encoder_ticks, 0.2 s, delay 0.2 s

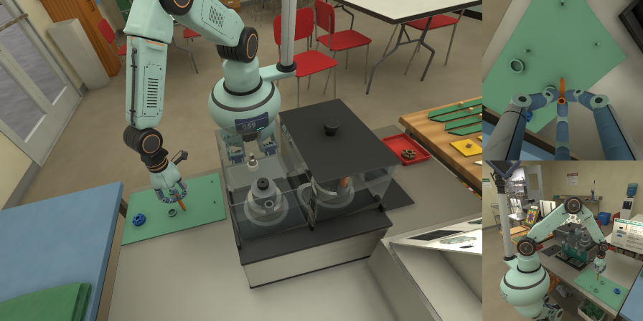R joints 41 40 103 11 31 -62, 350 -334 816, 0 1 -100, 98 21 0, 8, tips 0 -14 145, 10 6 144, -10 5 144. Torso joints 269. Base. Camera 868 -132 1418, -71 5 -70, 21 97 -15
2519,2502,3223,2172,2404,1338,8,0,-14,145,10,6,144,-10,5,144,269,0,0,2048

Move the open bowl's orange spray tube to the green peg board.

2518,2509,3221,2173,2399,1337,0,0,-10,143,5,2,142,-5,2,142,269,0,0,2048
